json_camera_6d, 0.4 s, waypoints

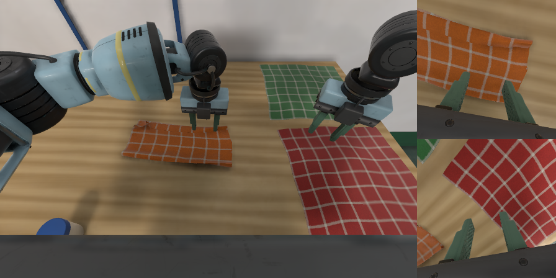R 282 -18 422, 0 57 82, 87 40 -28, 40. L -11 -38 499, -2 58 82, 100 5 -2, 50. Base. Head 0 55. Camera 1277, 0 -57 -82
{"right": {"position": [0.282, -0.018, 0.422], "rotation": [0.486, -0.720, 0.495, 0.874, 0.398, -0.280], "gripper": 0.040}, "left": {"position": [-0.011, -0.038, 0.499], "rotation": [0.052, -0.815, 0.577, 0.999, 0.052, -0.016], "gripper": 0.050}, "base": [0.000, 0.000, 0.000], "head": [0.000, 0.960]}

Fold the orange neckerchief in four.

{"right": {"position": [0.282, -0.018, 0.422], "rotation": [0.486, -0.720, 0.495, 0.874, 0.398, -0.280], "gripper": 0.040}, "left": {"position": [0.049, -0.008, 0.522], "rotation": [0.097, -0.810, 0.578, 0.995, 0.096, -0.031], "gripper": 0.050}, "base": [0.000, 0.000, 0.000], "head": [0.000, 0.960]}
